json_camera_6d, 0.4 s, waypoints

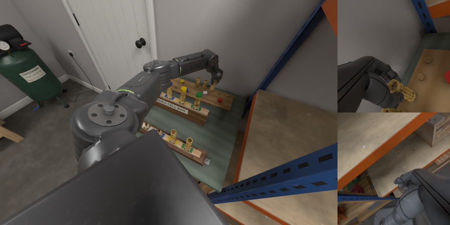R 366 466 260, -63 -20 75, 74 15 66, 81, tips 13 -10 103, 18 89 104, 3 90 105, -11 90 102, -24 88 86. L 277 -183 773, 0 60 80, -84 44 -33, 18, tips 12 -24 104, 20 -53 106, 5 -54 105, -8 -34 52, -17 -33 47. Base. Head 53 53. Camera 594, 0 -60 -80
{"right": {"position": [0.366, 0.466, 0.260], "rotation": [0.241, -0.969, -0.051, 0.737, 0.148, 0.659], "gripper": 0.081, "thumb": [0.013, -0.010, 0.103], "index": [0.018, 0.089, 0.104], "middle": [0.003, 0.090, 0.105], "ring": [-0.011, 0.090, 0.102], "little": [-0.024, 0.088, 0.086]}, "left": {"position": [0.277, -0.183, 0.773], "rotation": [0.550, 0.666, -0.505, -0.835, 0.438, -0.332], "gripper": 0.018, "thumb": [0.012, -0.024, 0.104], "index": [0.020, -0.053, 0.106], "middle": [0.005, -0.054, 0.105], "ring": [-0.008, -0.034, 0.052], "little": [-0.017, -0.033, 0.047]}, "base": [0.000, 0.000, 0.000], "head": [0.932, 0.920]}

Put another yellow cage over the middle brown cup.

{"right": {"position": [0.366, 0.466, 0.260], "rotation": [0.242, -0.969, -0.052, 0.737, 0.149, 0.660], "gripper": 0.081, "thumb": [0.013, -0.010, 0.103], "index": [0.018, 0.089, 0.104], "middle": [0.003, 0.090, 0.105], "ring": [-0.011, 0.090, 0.102], "little": [-0.024, 0.088, 0.086]}, "left": {"position": [0.238, -0.207, 0.680], "rotation": [0.315, 0.756, -0.573, -0.949, 0.250, -0.192], "gripper": 0.003, "thumb": [0.015, -0.033, 0.103], "index": [0.019, -0.047, 0.104], "middle": [0.005, -0.051, 0.104], "ring": [-0.008, -0.035, 0.050], "little": [-0.017, -0.033, 0.045]}, "base": [0.000, 0.000, 0.000], "head": [0.932, 0.920]}
